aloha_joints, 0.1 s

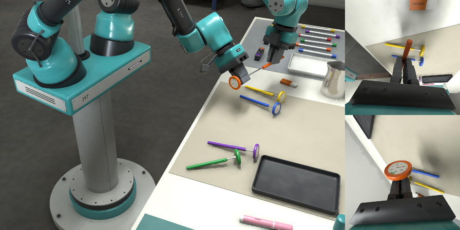R joints -27 49 118 -118 44 54, 643 63 112, 71 -10 -70, -68 18 -71, 3. L joints -4 43 86 -7 54 -95, 680 220 125, -6 -24 -97, 97 -25 1, 8. Camera 1031 -945 750, -44 67 -59, 84 55 1
[-0.078, 0.756, 1.507, -0.124, 0.948, -1.664, 0.08, -0.469, 0.863, 2.052, -2.059, 0.772, 0.951, 0.03]

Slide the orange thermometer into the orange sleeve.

[-0.078, 0.757, 1.506, -0.124, 0.951, -1.672, 0.00, -0.479, 0.871, 2.043, -2.038, 0.776, 0.941, 0.00]
